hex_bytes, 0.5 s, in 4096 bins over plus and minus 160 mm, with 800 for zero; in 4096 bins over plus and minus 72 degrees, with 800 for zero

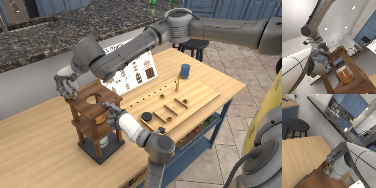R -259 516 583, 0 100 -1, -92 1 38, 13, tips 16 36 133, 24 66 135, 6 65 133, -11 44 65. L -106 585 524, -75 49 44, 43 87 -24, 0, tips 27 -85 102, 31 -119 131, 5 -44 70, -11 -40 63. Base. Camera 836, 2 65 76, 100 -2 0

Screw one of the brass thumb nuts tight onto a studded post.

81C7EF8157F5803C19D967BE5E89188379318728058C88618007F481A7F0801801800800800FFF800800800800800800800800800800800800800800800
